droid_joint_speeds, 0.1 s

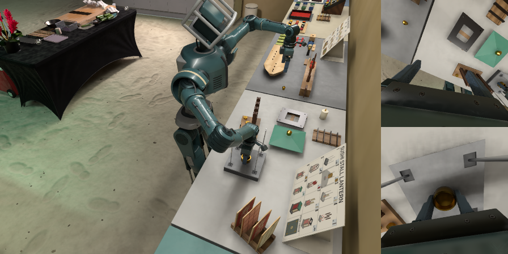R joints 81 44 -118 116 -112 63 -101, 348 -175 48, -1 0 -100, -1 -100 0, 49. L joints 133 74 -123 107 104 -95 45, 398 388 329, 0 -1 -100, 25 -97 1, 110. Torso joints 488. Base. Camera 492 -1108 1086, -34 67 -66, 91 42 -4

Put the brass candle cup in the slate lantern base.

[0.01, 0.00, 0.00, 0.01, 0.01, 0.01, 0.00, 0.64, -0.15, -0.05, -0.01, -0.07, -0.13, 0.27, -0.09, 0.00, -0.001, 0.000, 0.000, 0.00]
